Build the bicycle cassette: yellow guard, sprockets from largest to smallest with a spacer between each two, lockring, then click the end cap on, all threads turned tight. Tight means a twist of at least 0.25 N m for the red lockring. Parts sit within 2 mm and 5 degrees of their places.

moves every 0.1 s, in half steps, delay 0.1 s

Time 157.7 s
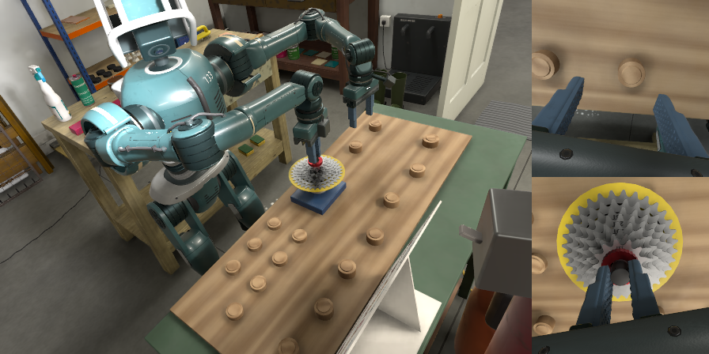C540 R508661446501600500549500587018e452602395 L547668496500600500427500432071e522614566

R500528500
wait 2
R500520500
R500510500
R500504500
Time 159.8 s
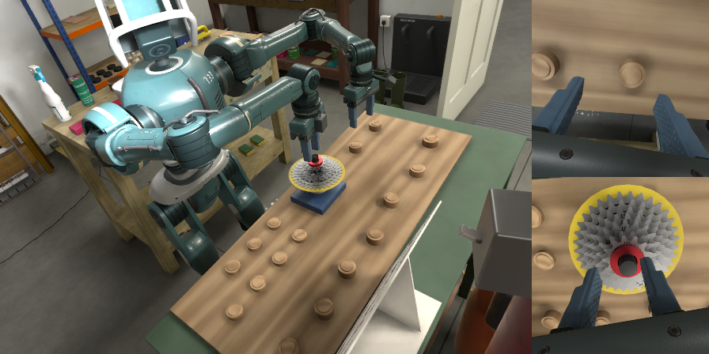C540 R504654443500600500549500587050e448598392 L548668496500600500427500432071e522614566

R428458444
R420458439
R422458440
R436466451
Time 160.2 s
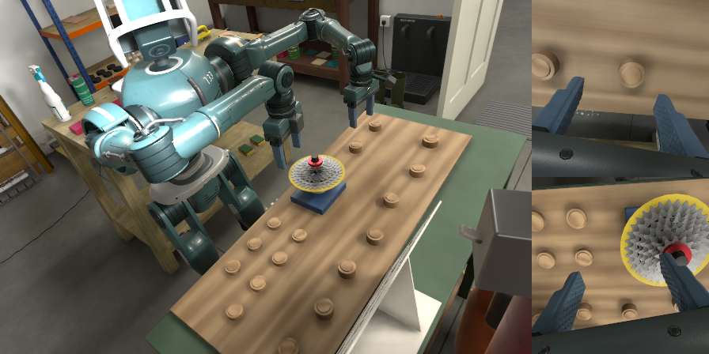C540 R488645430500600500549500587081e434593377 L547668495500600500427500432071e522614566

R454476465
R475488480
R491496492
hold
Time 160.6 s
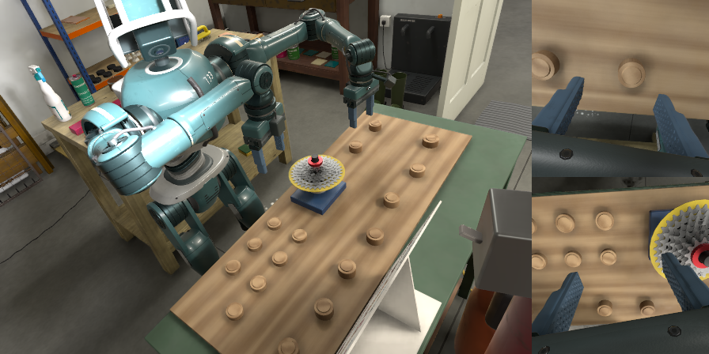C540 R481641425500600500549500587081e427592373 L547668495500600500427500432071e522614566

hold
R500500500
hold
hold
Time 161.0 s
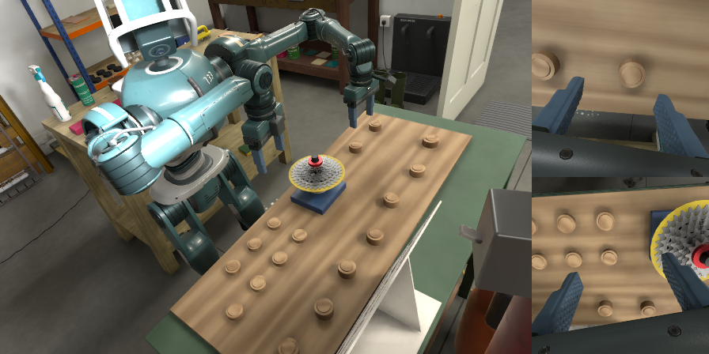C540 R481641425500600500549500587081e427592373 L547668495500600500427500432071e522614566

hold
hold
hold
hold
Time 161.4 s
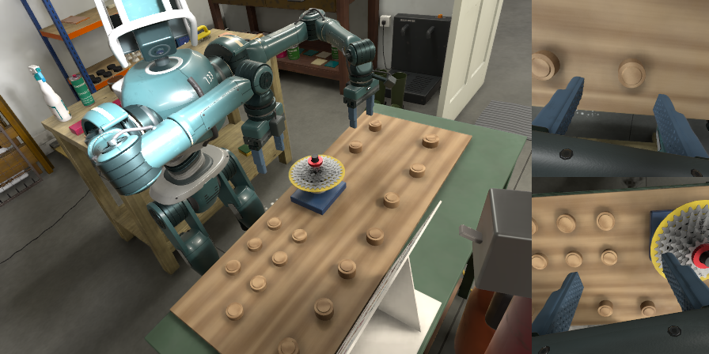C540 R481641425500600500549500587081e427592373 L547668495500600500427500432071e522614566

done
